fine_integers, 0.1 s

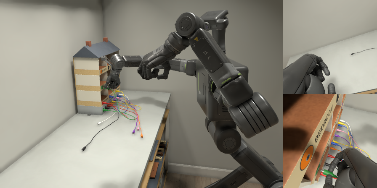R 617 -350 169, 50 20 -84, -22 -91 -34, 0, tips 18 35 106, 19 56 108, 7 45 62, -10 44 56, -22 42 50. L 336 327 400, 0 -29 -96, -100 0 0, 10, tips 17 -29 106, 18 -65 108, 6 -43 74, -10 -40 66, -21 -39 59. Base. Camera 365 1132 602, 2 -95 -30, -100 -2 -1
61729,-35039,16906,-27336,4367,-6933,10,1822,3524,10613,1909,5573,10795,664,4495,6227,-995,4360,5570,-2193,4204,5024,33612,32729,40033,20598,-20626,3087,1030,1733,-2895,10595,1777,-6521,10772,626,-4329,7419,-986,-4019,6588,-2148,-3863,5906,0,0,0

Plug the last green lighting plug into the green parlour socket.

62160,-35008,17029,-27320,4090,-7053,10,2023,4826,9931,2065,4322,10009,662,4517,6166,-1009,4365,5577,-2167,4220,5022,33580,32712,40047,20595,-20623,3094,1050,1675,-2935,10606,1799,-6542,10788,625,-4336,7436,-988,-4034,6530,-2113,-3844,5836,16,-7,6
